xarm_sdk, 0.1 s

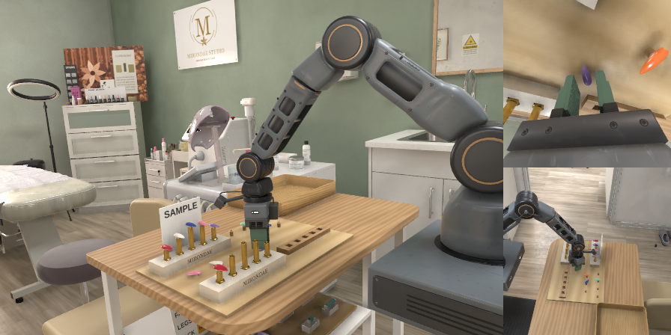R 510 118 35, -1 0 -100, 60 -80 -1, 27. Base. Camera -126 741 391, 71 -68 -19, -70 -71 -5
arm.set_servo_cartesian([509.6, 118.1, 34.7, -179.7, 0.6, 36.6])
arm.set_gripper_position(240)
base.move(0.0, 0.0, 0.0)

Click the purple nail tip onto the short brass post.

arm.set_servo_cartesian([501.4, 112.5, 43.6, -179.6, 0.7, 36.5])
base.move(0.1, 0.0, 0.0)
